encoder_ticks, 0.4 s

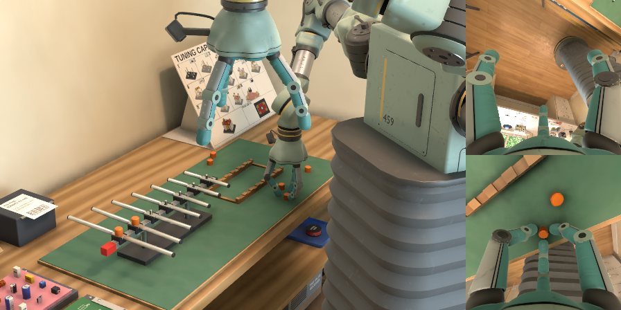R joints 68 107 -129 135 -151 55 55, 105 -457 32, 0 0 -100, -91 41 0, 25, tips 0 -20 147, 18 10 147, -18 11 146. L joints 132 28 -108 66 -109 136 -104, 525 226 535, 0 0 -100, 0 -100 0, 142, tips 0 82 147, 71 -41 147, -71 -41 147. Torso joints 487. Base. Camera 911 1122 906, -35 -85 -40, -92 38 1
2827,3266,580,3583,325,2669,2671,25,0,-20,147,18,10,147,-18,11,146,3544,2370,814,2804,810,3594,864,142,0,82,147,71,-41,147,-71,-41,147,487,0,0,2048

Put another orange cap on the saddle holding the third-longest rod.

2831,3259,567,3578,316,2662,2684,24,0,-20,147,17,10,147,-18,11,146,3545,2371,814,2805,810,3594,865,142,0,82,147,71,-41,147,-71,-41,147,487,0,0,2048
